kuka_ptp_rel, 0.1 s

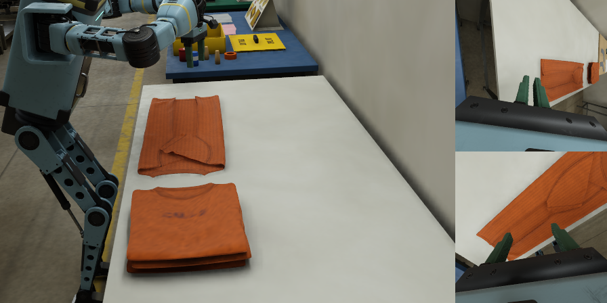R joints 107 35 -71 101 90 -107 90, 487 -166 1058, 1 1 -100, -42 -91 -1, 80. L joints 35 77 -8 103 109 -68 5, 474 405 1010, 36 -58 -73, -23 -81 53, 10. Torso joints 451. Base. Camera 528 -2080 1584, 3 91 -41, 100 -4 -3

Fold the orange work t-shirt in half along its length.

L: PTP_REL {A1 4.09, A2 -3.36, A3 -3.87, A4 -0.75, A5 -2.42, A6 -2.66, A7 3.65}
L: GRIP(10.9)
